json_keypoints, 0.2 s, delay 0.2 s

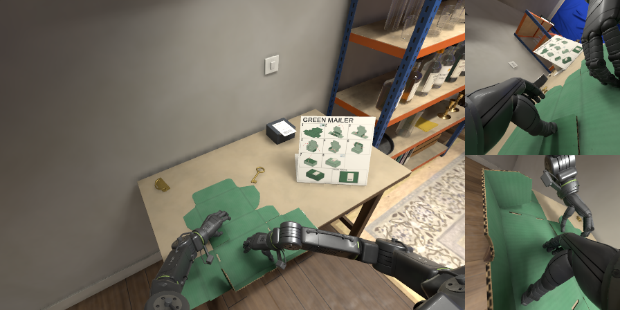R 490 -34 794, 1 0 -100, 77 63 1, 81, tips 12 -11 103, 18 89 104, 4 90 105, -11 90 102, -24 88 86. L 643 25 820, 24 -52 -82, -34 75 -57, 50, tips 13 -10 105, 18 -72 105, 3 -72 105, -10 -73 102, -23 -75 92. Base. Camera 145 184 1672, 67 -30 -68, -47 -88 -8
{"right": {"points": [489.0, -34.6, 914.3, 451.1, -66.0, 793.8, 528.9, -2.2, 794.8], "thumb": [12.3, -11.0, 103.0], "index": [17.6, 89.2, 104.2], "middle": [3.6, 89.8, 105.5], "ring": [-10.5, 90.0, 102.2], "little": [-23.7, 87.9, 85.7]}, "left": {"points": [614.8, 86.8, 918.3, 631.2, 51.0, 799.7, 655.4, -1.2, 839.4], "thumb": [13.0, -9.8, 104.6], "index": [17.6, -72.2, 105.2], "middle": [3.4, -72.4, 105.0], "ring": [-10.3, -72.6, 102.2], "little": [-23.2, -75.3, 91.6]}, "base": [0.0, 0.0, 0.000]}

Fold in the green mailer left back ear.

{"right": {"points": [491.5, -32.9, 906.7, 450.7, -66.1, 787.7, 528.4, -2.3, 785.7], "thumb": [12.6, -11.2, 103.3], "index": [17.8, 89.0, 104.3], "middle": [3.6, 90.6, 105.5], "ring": [-10.6, 89.9, 102.2], "little": [-23.7, 87.8, 85.8]}, "left": {"points": [606.0, 157.2, 963.9, 621.8, 122.4, 844.5, 646.9, 68.2, 885.6], "thumb": [13.1, -6.7, 104.6], "index": [17.6, -72.4, 105.2], "middle": [3.4, -73.3, 105.0], "ring": [-10.4, -72.4, 102.2], "little": [-23.2, -75.6, 91.8]}}
